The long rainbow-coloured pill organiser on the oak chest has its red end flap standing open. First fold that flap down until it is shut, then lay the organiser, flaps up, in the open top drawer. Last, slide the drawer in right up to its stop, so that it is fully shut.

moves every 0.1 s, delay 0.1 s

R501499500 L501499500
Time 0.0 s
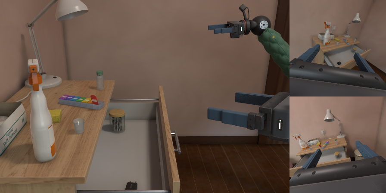C521 R575544583400507500500501600110e713630553 L538551379423510563564504577110e646572241

R496500496500500499500
R489503491499501497500
R478506484499502495500
R467510476499503492500
R458513469499503490500
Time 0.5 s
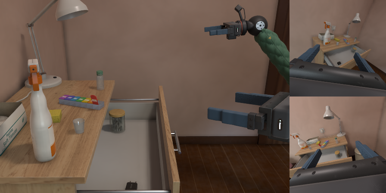C521 R568546578401512502502502600110e709630555 L538551379423510563564504577110e646572241

R453514466498504489500
R452515465498504488500
R451515464498504488500
R452515464498504488500
R452515464498504488500
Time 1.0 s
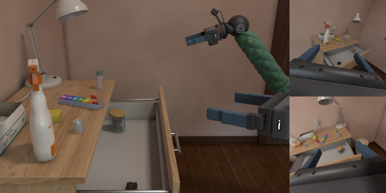C521 R542555561406532508510504599110e684628562 L538552379423510563564504577110e646572241

R452514464498503488500
R451514464497503487478
R452514464497503488500
R452515463498504488460
R452515463498504488467
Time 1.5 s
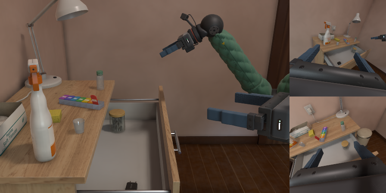C521 R516563542416553512518505598089e651623563 L538552379423510563564504577110e647572241

R452514463498503488466e441476496
R453513464498503488500e448458517
R455513467498503489500e450449523
R456514468497503489478e448464500
R456514467497503489500e447471485
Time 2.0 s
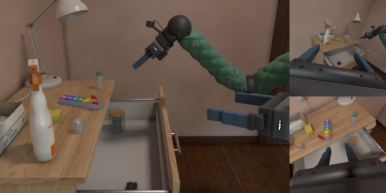C521 R492571525429568516525504597044e622607565 L538552379423510563564504577110e647571241

R455513464497503489477e446472477 L501498500
R454513464498503489500e446468476
R454514464497503488500e447468472
R456512466497503489500e450461476
R463509471498503491500e458460482
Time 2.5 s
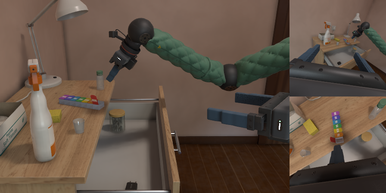C521 R465580505448583517533501594000e594591555 L537552379423510563564504577110e647571241

R474506479498502494500e469467487
R484504488498501496500e480478490
R491502494 L502498502
R495501496499500499500
hold
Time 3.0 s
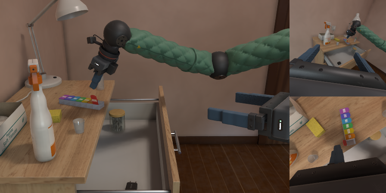C521 R454583497456588517536500593000e581576550 L538551379423510563564504577110e647571241

hold
hold
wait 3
R502498502
R502497503
hold
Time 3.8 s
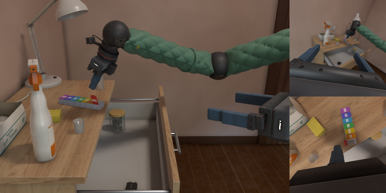C521 R454583497456588517536500593000e580576549 L538552379423510563564504577110e647571241

hold
R501499501
hold
R499504502
R496512503
R493520506
R492523509
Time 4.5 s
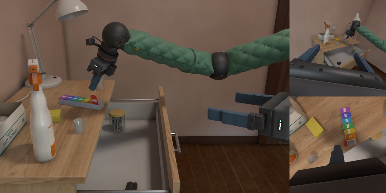C521 R453584497456588517536500593000e580576549 L538551379423510563564504577110e647571241

R495519514
R502510518
R507503520
R509501521
R508504519
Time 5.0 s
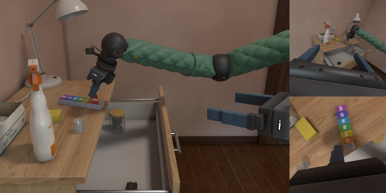C521 R451594504456588517536500593000e584579552 L538552379423510563564504577110e647571241

R507507517
R505510514
R504510510
R503509506
R502508504
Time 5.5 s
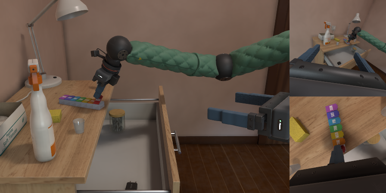C521 R455598512456588517536500593000e589580557 L538551379423510563564504577110e647571241

R502507503
hold
hold
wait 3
R500499499
hold
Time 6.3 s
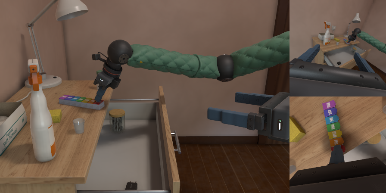C521 R455601513456588517536500593000e590581558 L538551379423510563564504577110e647571241

hold
hold
R499490502
R495483503500500500540
R485484507500500500540
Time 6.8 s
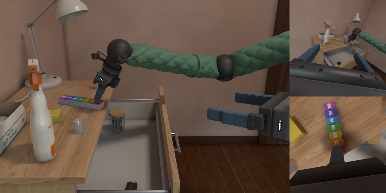C521 R454599513456588517536500593000e589581558 L538552379423510563564504577110e647571241

R475492510500500500540
R470497512500500500540
R470498512500500500532
R477498511
R484497508
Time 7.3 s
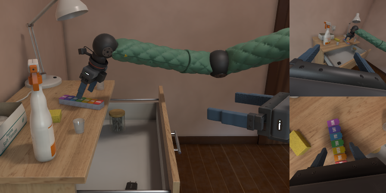C521 R441597519457589517536499593072e582575552 L537552379423510563564504577110e647571241

R493498505
hold
hold
R500505501
R499511501
R499515501
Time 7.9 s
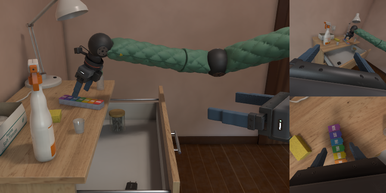C521 R438597520457588517536499593072e579573550 L538551379423510563564504577110e647571241

R500515501e499509490
R500514502
R500512501
R500506501
hold
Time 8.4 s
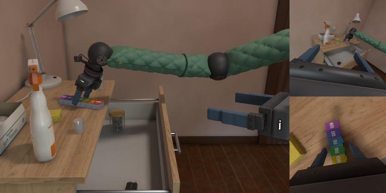C521 R437605520457589517536499593072e580576548 L538551379423510563564504577110e647571241

hold
R502498501499500500466
hold
hold
hold
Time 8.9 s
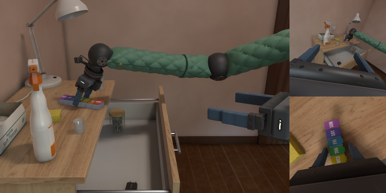C521 R437606521457589517536500593055e580577549 L538551379423510563564504577110e647571241

hold
hold
hold
R501499500500500500490
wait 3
R501499501
hold
hold
R501487501
R502474500
R507461499500504501500
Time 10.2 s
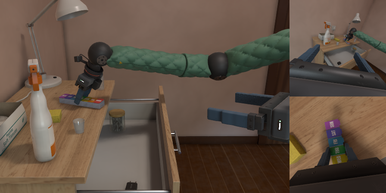C521 R437603520457589517536500593045e580576549 L538552379423510563564504577110e647571241

R516459497500510500500
R527462493500517500500e497489504
R536473490500522500500e499483512
R543485489500526500500e501477518
R546494488500528499500e500474517
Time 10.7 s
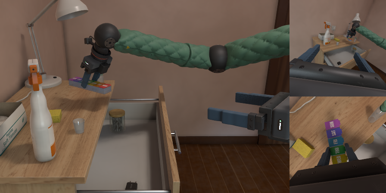C521 R449586516462588528559500581045e580570554 L538551379423510563564504577110e647571241

R548498488499529499500e499475514
R549499487499530499500e498474512
R549500487500530499500e496474508
R548503486500530499500e495475505
R541516489499528499500e495480502
